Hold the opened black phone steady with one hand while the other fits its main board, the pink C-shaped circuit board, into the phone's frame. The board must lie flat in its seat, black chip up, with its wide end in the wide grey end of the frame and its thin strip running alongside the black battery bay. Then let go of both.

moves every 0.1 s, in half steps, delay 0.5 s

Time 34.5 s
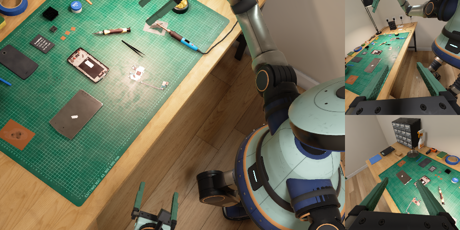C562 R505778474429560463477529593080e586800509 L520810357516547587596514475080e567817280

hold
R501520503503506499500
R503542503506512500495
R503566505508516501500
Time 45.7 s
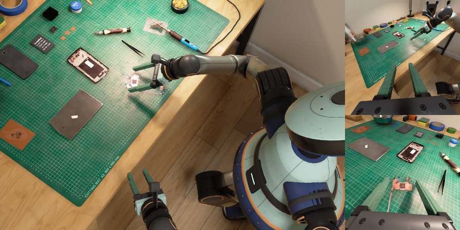C562 R499864472425565512515500599075e603858488 L506834377473551581596503529034e569831283

R500504500
R500504500
R500504500
R500506500
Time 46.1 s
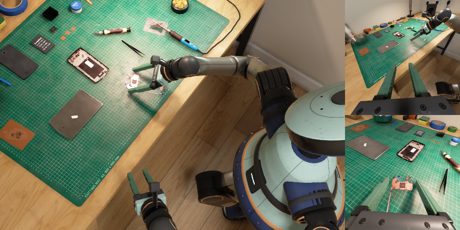C562 R499866472425565512515500599075e604859487 L506834377473551581596503529034e569831283

R500500500
hold
hold
R500500500500500500500
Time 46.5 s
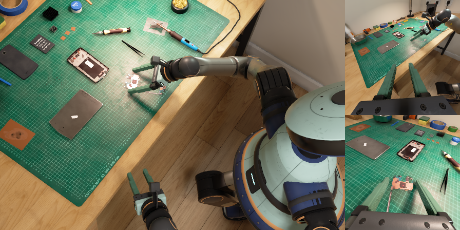C562 R499866472424564512515500599075e605859487 L506834377473551581596503529034e569831283

hold
hold
hold
R502500501500500500481
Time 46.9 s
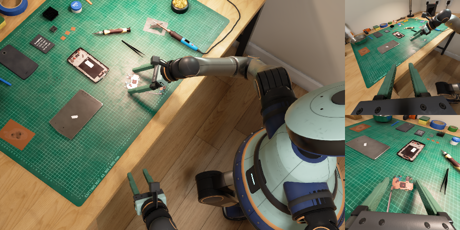C562 R499866472424564512515500599075e604859487 L506834377473551581596503529034e569831283

hold
R500500500
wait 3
R500498500500500500495
R499490497 L499502504500498500500
R497482491500498500500 L496506505500496500500
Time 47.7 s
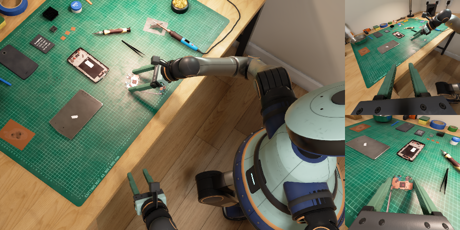C562 R499866472424564512515500599060e605859487 L506834377473551581596503529034e569831283

R490474473500490500500 L496508507500494500500
R485472457500484500500 L495510509499494497500
R478482434500478500500 L492512510499492497500
R471494417500472500500 L490510511501490498500
R468500407498466499500 L492512512501490498500
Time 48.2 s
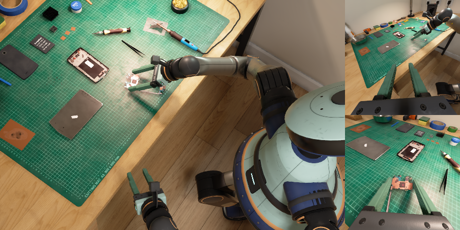C562 R499865471424564511515500599060e604859487 L506835378472551581595503530034e569831283

R468500405498466499500 L492512512499492497500
R467500403497466501500 L492512510498492499500
R467500403499466502500 L492510510498492499500
R470500406500466500500 L492510510501492498500
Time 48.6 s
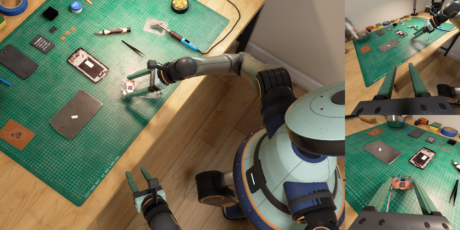C562 R495860460424565501501500600060e597857489 L504837380469552579593502536034e569832284

R470502412498468499500 L492510510501492498500
R473506422498472499500 L494512511498492499500e497514516
R478510434499478502500 L494510511498492499500e498526525
R483516450499482502500 L493510508e503534530
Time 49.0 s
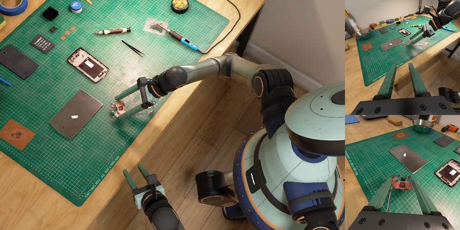C562 R488860439426565482476500597060e585856487 L503839382464553577591502541034e568832285

R489522465498488499500 L495508509501494498500e504536533
R496524482498494499500 L496508507e505532529
R499518496 L494508504500496500500e503524522
R500510500 Le502512513
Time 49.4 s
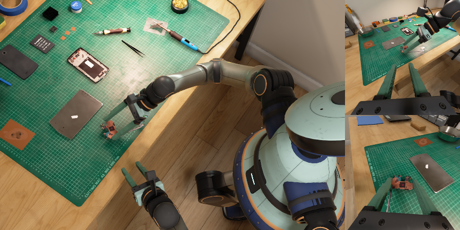C562 R482861421432565466456500590060e574856481 L501842385460554574588501547034e567834288

L499500502
hold
hold
hold
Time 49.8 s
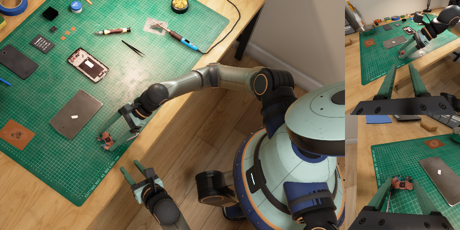C562 R480866414434564461449501586060e571857477 L500843386458554573587500550034e568841294

R500502500501500498515
hold
hold
R500498500
R499484502
